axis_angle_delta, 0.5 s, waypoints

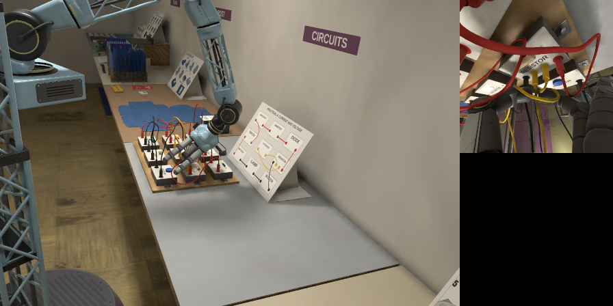R 535 -204 86, -23 55 -80, -95 -29 8, 9, tips 0 -19 156, 30 119 162, 0 14 158, -30 124 158. Base. Camera -431 -1201 712, 72 58 -39, 65 -75 8

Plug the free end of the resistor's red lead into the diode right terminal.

position: 0.0 -0.1 0.0; rotation: -0.02 -0.79 -0.61 0.2; gripper: 0.7; thumb: 0.0 0.0 0.1; index: 0.0 0.6 -0.5; middle: 0.0 0.3 0.2; ring: 0.0 0.2 -0.1
base: 0.0 0.0 0.0
